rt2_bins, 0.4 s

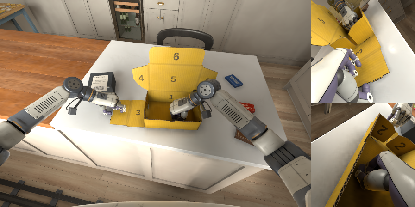R 488 -104 -7, -5 -5 -100, 7 100 -5, 0, tips 34 65 101, 21 42 63, 5 40 64, -10 38 59, -22 38 55. L 525 186 3, 1 -24 -97, -1 97 -24, 27, tips 16 -18 106, 16 -76 107, 6 -43 74, -10 -40 66, -21 -39 60. Base. Head 0 52. Camera 122 0 593, 62 0 -79, 0 -100 0

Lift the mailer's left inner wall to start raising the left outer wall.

0 128 128 128 128 128 128 255 128 128 128 128 128 128 128 128 128 128 128 128 128 128 128 127 120 140 128 129 127 183 128 128 128 128 128 128 128 128 128 128 128 128 128 128 128 128 128 128 128 128
